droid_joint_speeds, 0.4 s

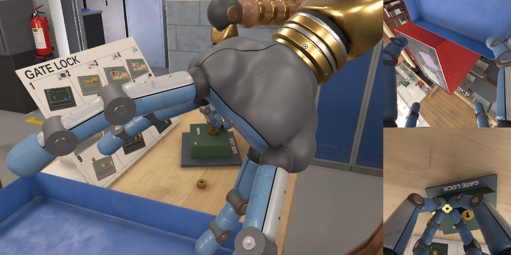R joints 63 17 -96 96 18 -94 -6, 525 -110 915, -1 1 -100, 77 64 0, 16, tips 0 -18 177, 18 -1 177, 1 18 177, -18 -1 177. L joints 14 -14 10 121 0 -57 15, 586 481 1090, 69 32 -64, -49 -45 -75, 195, tips 0 110 179, 110 0 179, 0 -110 179, -110 0 179. Torso joints 660. Base. Camera 517 700 1274, 10 -90 -42, -99 -10 -2

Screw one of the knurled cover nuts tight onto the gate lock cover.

[-0.11, -0.50, 0.60, -0.01, -0.50, -0.11, 1.55, 0.99, 0.000, 0.000, 0.000, 0.000, 0.000, 0.000, -0.001, 0.003, 0.002, 0.000, 0.000, 0.000, 0.00, 0.00, 0.00, 0.00, 0.00, 0.00, 0.00, 0.00, 0.000, 0.000, 0.000, 0.000, 0.000, 0.000, 0.000, 0.000, 0.000, 0.000, 0.000, 0.000, 0.000, 0.000, 0.000, 0.000]
